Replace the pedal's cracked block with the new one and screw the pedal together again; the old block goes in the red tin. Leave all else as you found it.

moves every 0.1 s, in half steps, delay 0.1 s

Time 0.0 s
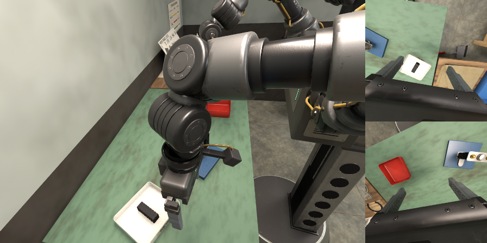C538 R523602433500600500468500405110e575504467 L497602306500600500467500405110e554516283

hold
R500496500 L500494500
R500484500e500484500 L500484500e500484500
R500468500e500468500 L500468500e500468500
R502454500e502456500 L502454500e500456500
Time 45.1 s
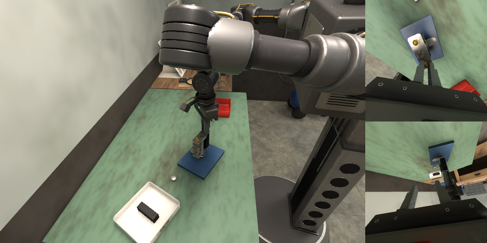C538 R520605439454564439580500440045e575555540 L515627391500600500459500591011e502527339

L498500498500376500500
L498500498500376500500
L498500498500376500500e500502498
L500500498500376500500
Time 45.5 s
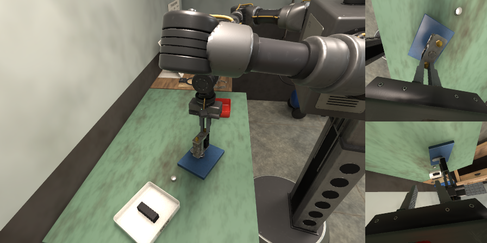C538 R520605439454564438580500440045e575555540 L515627391500600500404500528011e502529338

L500500498500376500500
L500500498500376500500
L500500498500384500500
L500500498500424500500
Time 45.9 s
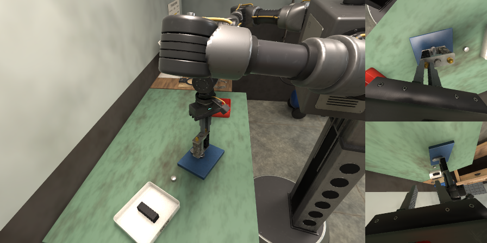C538 R520605439454564439580500440045e575555540 L515627391500600501417500444011e502530338

Le501496504
hold
hold
hold
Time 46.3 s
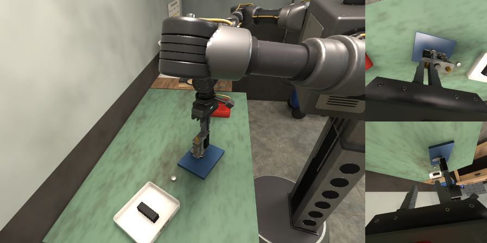C538 R520605439454564438580500440045e575555540 L515627391500600500440500420011e502530338

L500500498500500500510
L500500498498500500506
hold
hold
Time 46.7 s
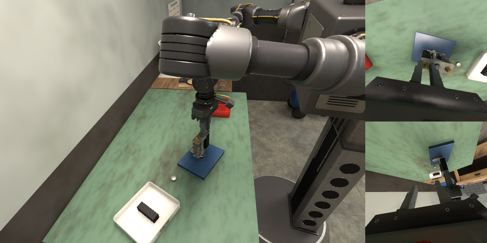C538 R520605439454564439580500440045e575555539 L515627391500600500440500420021e502530338

L500498500500526500500
L500494500500572500500
L502492500500608500500
L502494500500622500500e502484498
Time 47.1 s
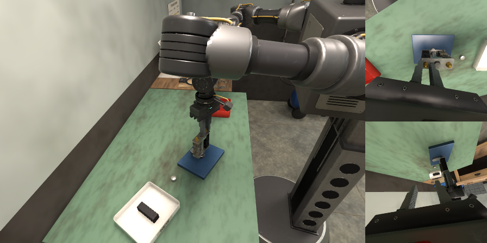C538 R520605439454564439580500440045e575555539 L515626391500600500418500443017e502530338

L500496502500624500500
L500498500500624500500
L500498500500624500500
L500500500500626500500e502492502
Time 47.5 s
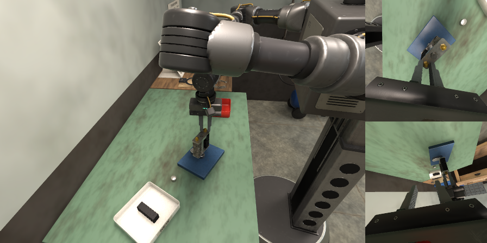C538 R520605439454564439580500440045e575555539 L515625391500600500403500525017e502528338

L500500500500626500500
L500500500500624500500
L500500500500624500500e502492502
L500500500500624502500
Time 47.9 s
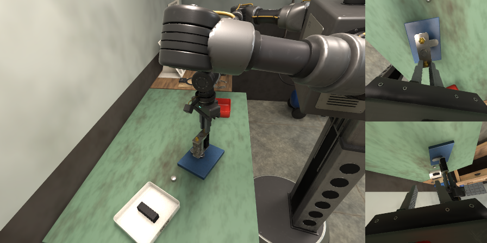C538 R520605439454564439580500440045e575555540 L515625391500600501458500591017e502527338

L500498500500624502500
L500498500500626500500e503490505
L500500500500626500500
L500500498500624500500
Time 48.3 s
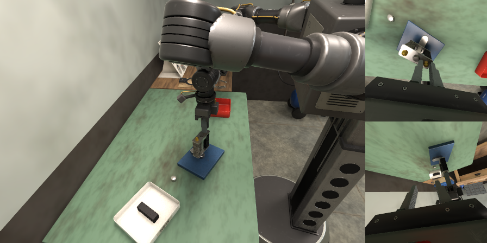C538 R520605439454564439580500440045e575555540 L515625391500600500542500591017e503525339

L502500500500624500500
L500500500500624500500e503490507
L500500500500624500500
L500498500500626500500
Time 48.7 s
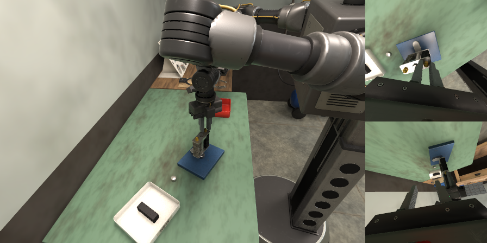C538 R520605439454564439580500440045e575555540 L515625391500600500596500526017e503524340

L500500500500626500500
L500502500500624500500e501492504
L500506500500624500500
L500506500500624500500
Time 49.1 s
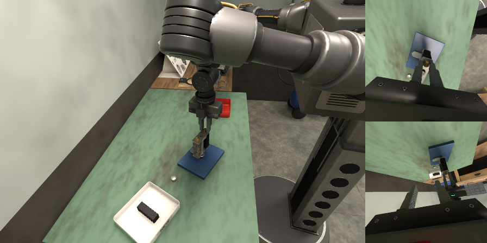C538 R520605439454564439580500440045e575555540 L515625391500600500582500442017e503523340

L500506500500598500500
L500502500500552500500
hold
hold
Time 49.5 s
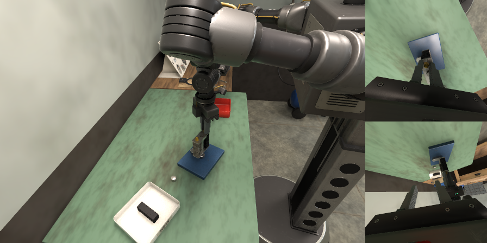C538 R520605439454564439580500440045e575555540 L515626391500600500539500408017e503523341

hold
L500500500500500500483
hold
hold
hold
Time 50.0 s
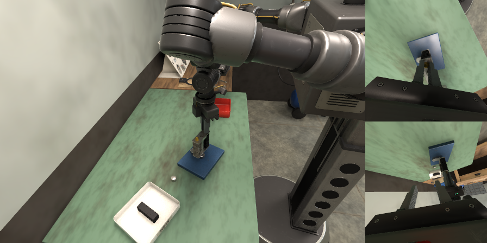C538 R520605439454564439580500440045e575555540 L515626391500600500539500408011e503523341

L500500500500474500500e502496502
L500500500500428500500
L500500500500392500500
L500500500500378500500e498504498
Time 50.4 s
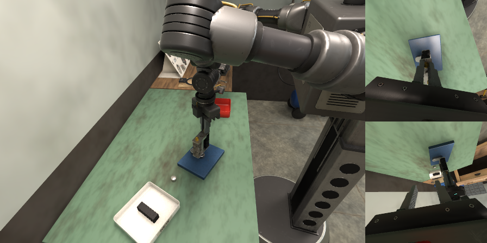C538 R520605439454564439580500440045e575555540 L515626391500600500558500418011e503523341

L500500500502374500500
L500500500500374500500
L500500500500374500500e498508498
L500500500500376500500
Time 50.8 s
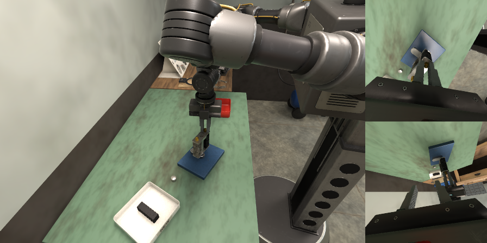C538 R520605439454564439580500440045e575555540 L515626391500600500600500491011e503524340

L500500500500378500500
L500500500500376500500e498506498
L500500500500374500500
L500500500500376500500
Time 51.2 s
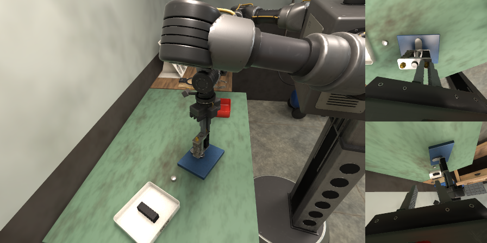C538 R520605439454564439580500440045e575555540 L515626391500600500571500570011e503526339

L500500500500376500500e499506496
L500500500500376500500
L500500500500376500500
L498500500500376500500e500502500
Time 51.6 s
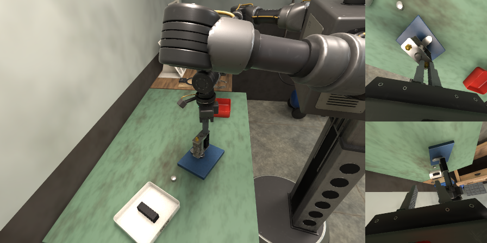C538 R520605439454564439580500440045e575555540 L515626391500600500491500600011e502527339

L498500500500374500500
L500500500500376500500
L500500500500374500500
L500500498500376500500e498504498
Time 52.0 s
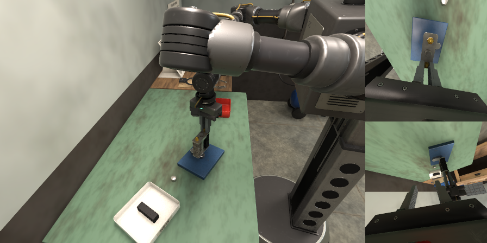C538 R520605439454564439580500440045e575555540 L515626391500600500418500558011e502528338

L500500498500376500500
L500500498500376500500
L500500498500374500500e499506496
L500500498500374500500
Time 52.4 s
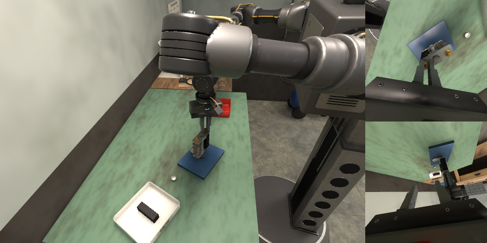C538 R520605439454564438580500440045e575555540 L515626391500600500403500475011e502530338

L500500498500402500500
L500500498500448500500
hold
hold
